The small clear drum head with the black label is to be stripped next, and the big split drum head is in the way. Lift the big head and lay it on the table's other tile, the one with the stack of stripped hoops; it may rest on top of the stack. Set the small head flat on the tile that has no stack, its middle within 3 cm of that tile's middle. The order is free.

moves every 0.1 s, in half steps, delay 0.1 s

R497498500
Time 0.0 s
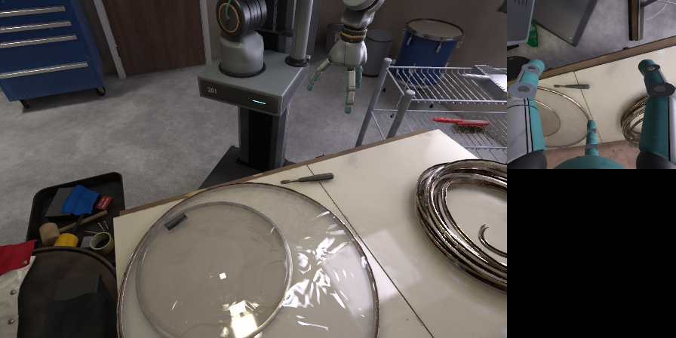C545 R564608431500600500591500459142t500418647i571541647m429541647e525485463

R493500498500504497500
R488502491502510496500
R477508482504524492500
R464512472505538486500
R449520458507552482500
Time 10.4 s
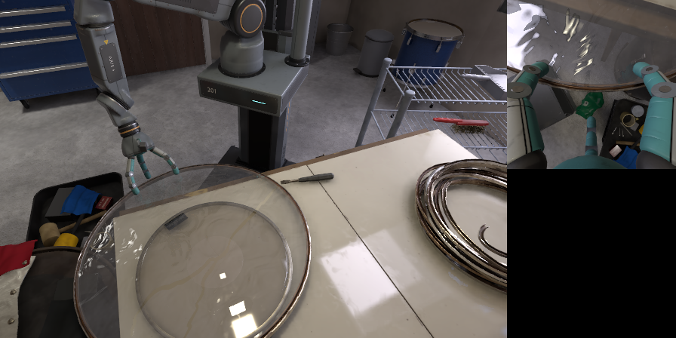C545 R425668404532586460405526481125t500428646i562535646m440534647e418537438

R507460500481502487500t500493500i489494500m510495499
R514468502470504480500i489494500m511494500
R521482502460506472500i489494500m511493500
R527494503451508467500i489494500m511493500
R528502501443510463500i489494500m511494500
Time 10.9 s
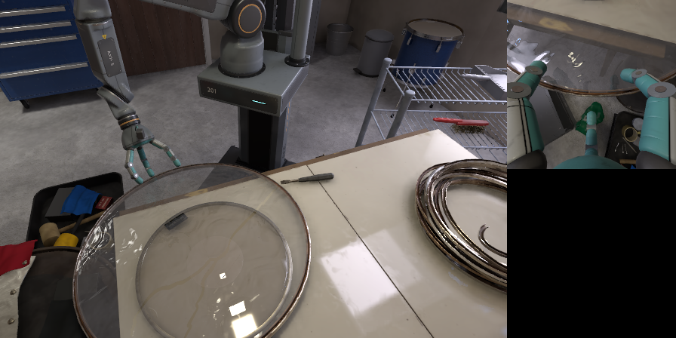C545 R429662403542570442409535477105t500422646i545526646m456525646e412541445

R530506500439510461500t500504500i498499500m501500500
R530508497439510461500t500522502i486492498m513492498
R534508490442510461500t500512500i496498500m504498500
R535508480446510463500t500518499i496498500
R535506467453508467500t500514499
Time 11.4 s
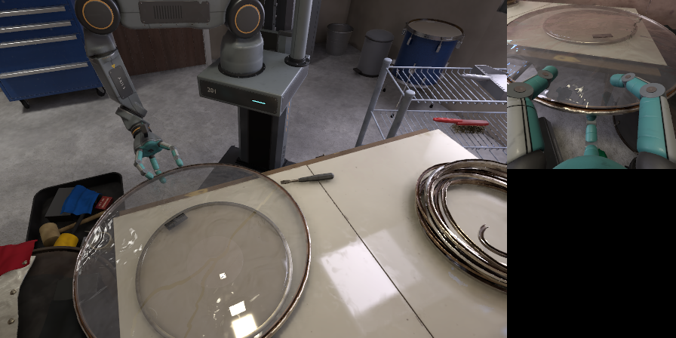C545 R436663401551526418419547465079t500438647i535520646m465520646e403568452

R532506459461508474500t500515500
R531504457471506481500t500512500
R528502460482504489500t500503500i496497500m504497500
R522500466t500513498i482489495m518489495
R517500470t500505500i501500500m499500500
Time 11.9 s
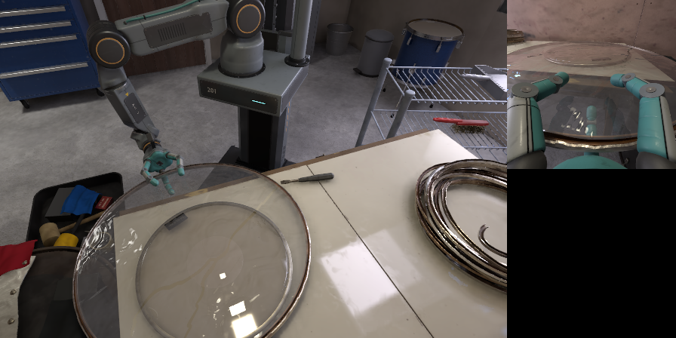C545 R442663392550502413424549458062t500455646i531518646m469518646e406583445

R513500478499500498500t500510499i494497499m506497499
R509498486t500498501i510506503m490506503
R504498492m493504501
Ri507504501m493504501
hold
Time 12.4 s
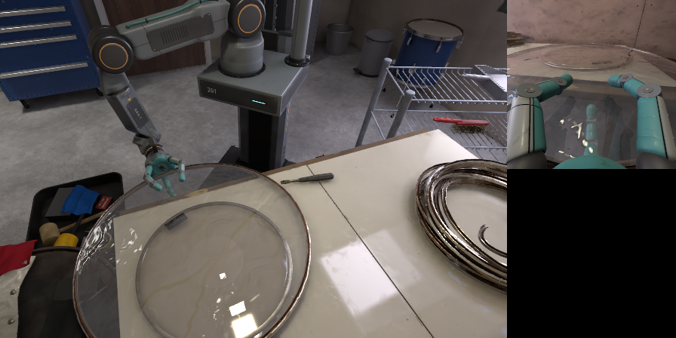C545 R443663389550501413424550458065t500459647i534520647m466520647e408584441

hold
hold
R503494500t500506500i495497500m505497500
R503486500499500498500t500512500i490494500m510494500
R503474498496500498500t500512500i490494500m510494500
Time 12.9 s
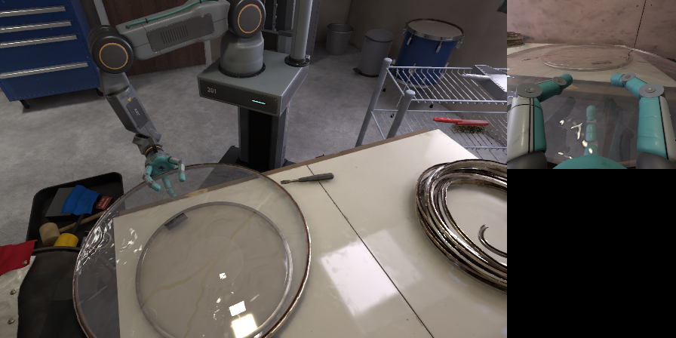C545 R443662389549501413424550458057t500464647i532518647m468518647e408583441

R503464498496502498500t500513500i489494500m510494500
R504452495495502496500t500502499i497499499m502499499
R505442494494502495500t500508496i489494495m511494495
R506432491492500496500t500515492i479488488m521488488
R506424491491500494500t500527487i469482480m532482480
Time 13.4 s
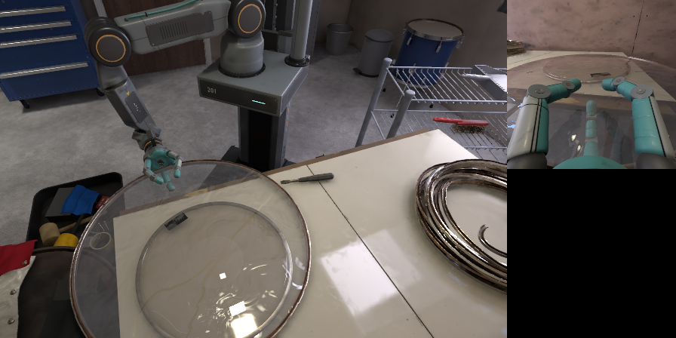C545 R444652388549496413425550456024t500479643i516510642m483510643e408577440

R507414490489500496500t500521490i476486485m525485484
R507410490489500496500t500513495i486492493m519488488
R507412490489500496500t500485509i516510511m490506507
R506422491490500493500i520512512m488507508
R504438495491500494500i523514511m487508507
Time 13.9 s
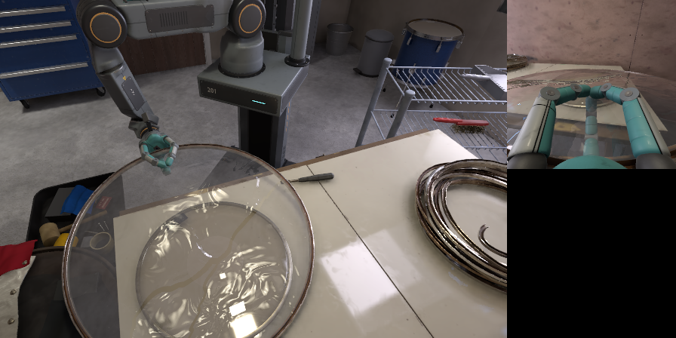C545 R445635386548490413427550454019t500483645i513508644m483510645e410563438

R505458496i509505504m491506504
R503476498496500498500i500500499m499501500
R502488499i496497498m503498499
Rm507496498
Ri498499499m509495497
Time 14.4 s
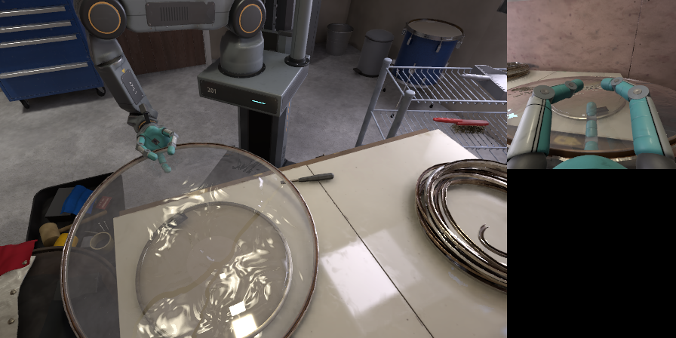C545 R446629385548487413427550452038t500478647i521512647m470517650e411560437

Rm511494497
Rm512493496
Rt500502500m509495496
Rt500503500i496498500m509495500
Rt500503500m516491493
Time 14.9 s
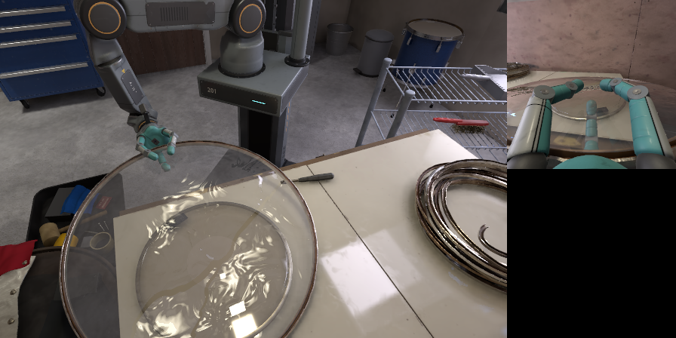C545 R446629385548486413428550452032t500479647i520511646m476514648e411560437

Ri497498500m516491493
Rm516491493
Rm515491492
Rm515491491
Rm514491491
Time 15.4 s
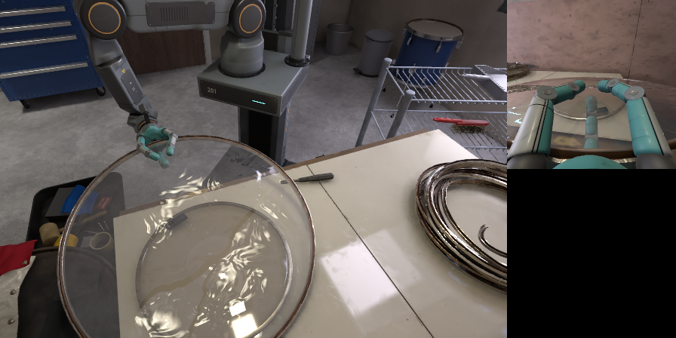C545 R446629385548486413428550452018t500481647i517510646m489506643e411560437

Rm514492490
Rm514492490
Rm513492489
Rm513492489
Rt500501500m513492489
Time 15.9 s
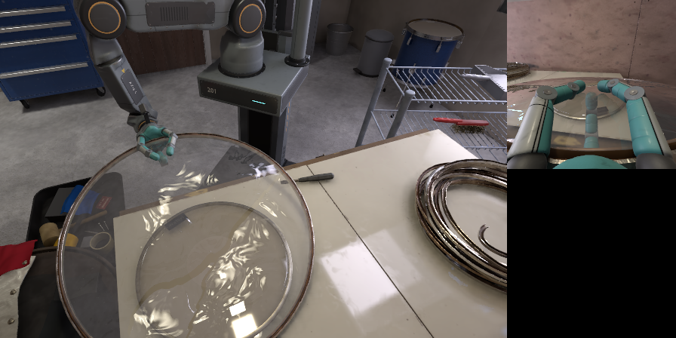C545 R446629385548487413427550452012t500481647i517510646m497502638e411559437

Ri500500501m513493489
Rm513493489
Rm512493489
Ri499500500m512493488
Rt500500499
R503496500
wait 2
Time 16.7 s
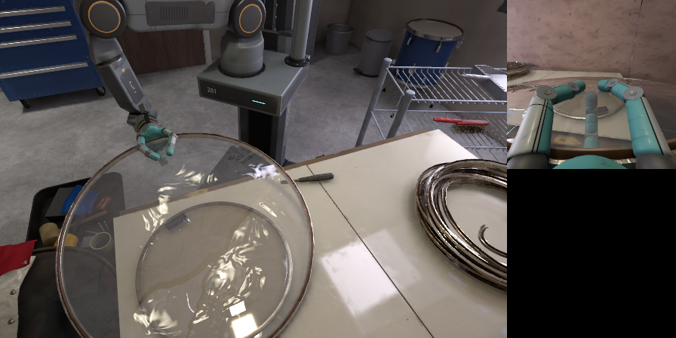C545 R446629385548487413427550453011t500481646i517510647m499501636e411559437

hold
R502490499496500498500
R502482499
R502466496492500496500
R504452495489500496500
R505436494485500493500
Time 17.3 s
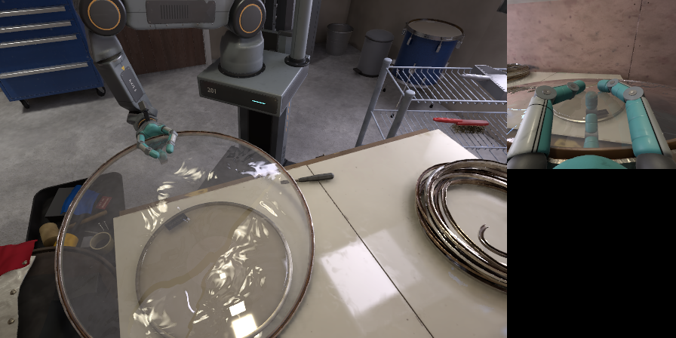C545 R446625385548485413428550452011t500481646i517510647m498501636e412556437

R505422494483500490500
R506412491482500489500t500500501i500500499m513493488
R506410491480500490500m513493489
R506410491479498488500t500501502i500500498m513492489
R506412491479498488500i499501498m513492489
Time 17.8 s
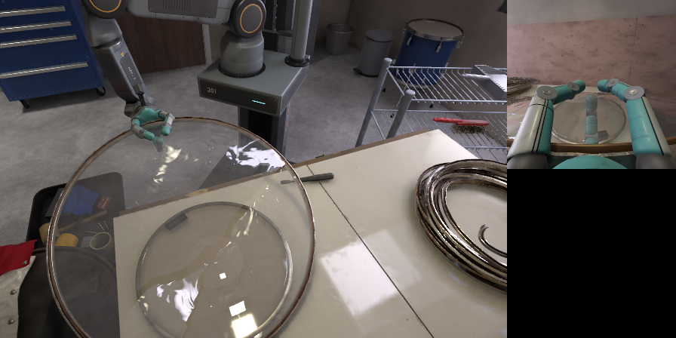C545 R447608383547475415430548447017t500481647i517509646m492505639e417545435

R506420491479500488500t500502500m513492490
R506430491480500490500t500502499i498502500m513492490
R504448495484500492500
R502462496487500492500
hold
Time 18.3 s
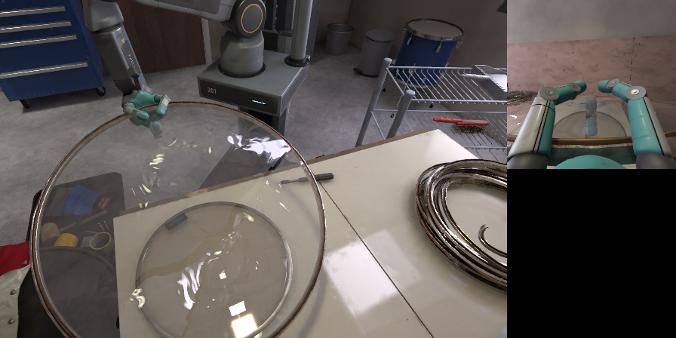C545 R448595381546467417432547444019t500483647i517510646m486507641e421537434

hold
hold
hold
hold
hold
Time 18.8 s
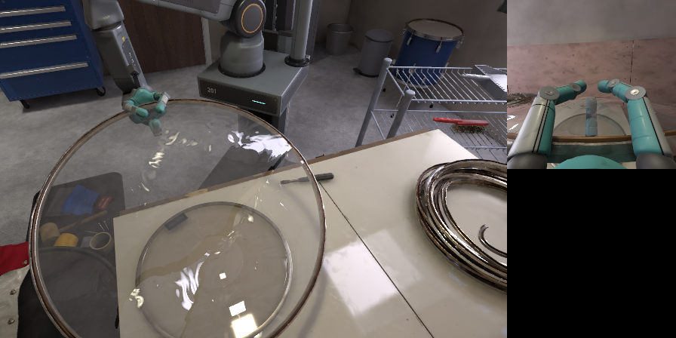C545 R448594381545466418433547443020t500483647i517510646m485508641e421537434

R498494501
R498492501489500496500
hold
hold
hold
